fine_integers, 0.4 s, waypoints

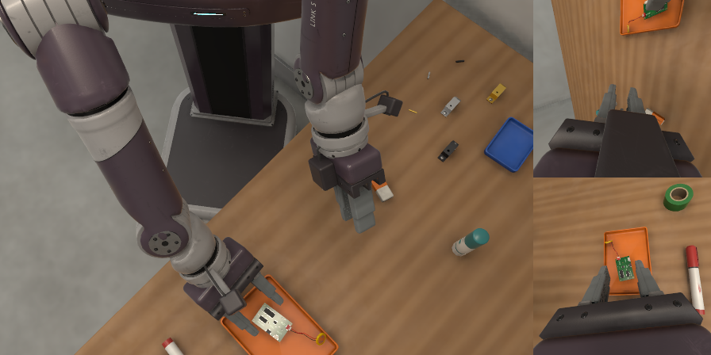R 530 196 922, 32 56 -76, 85 -53 -4, 46. L 391 315 1008, 51 31 -80, -61 -52 -59, 24. Camera 595 224 1695, -33 -6 -94, -14 99 -1
53047,19649,92240,-23242,-12680,-8274,4608,39136,31483,100830,-23111,11121,-4568,2354

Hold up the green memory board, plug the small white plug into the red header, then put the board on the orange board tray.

51650,17231,99161,-23110,-12839,-8315,4667,39148,31410,100834,-23108,11121,-4568,2354
